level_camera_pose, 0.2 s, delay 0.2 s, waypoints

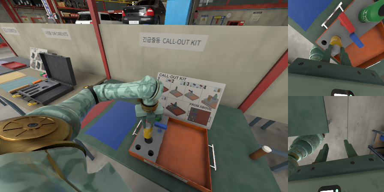R 557 334 -101, 0 100 -1, 96 0 -28, 50. L 19 394 279, -1 100 0, 98 1 18, 26. Base. Head 40 38. Camera 562, 0 62 79, 100 0 0
R639583225500600499596500472050 L505599320499600500598501518026 B500500500 E500500

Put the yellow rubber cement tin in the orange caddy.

R639583225501600500596499471050 L508605318499600500599501511000
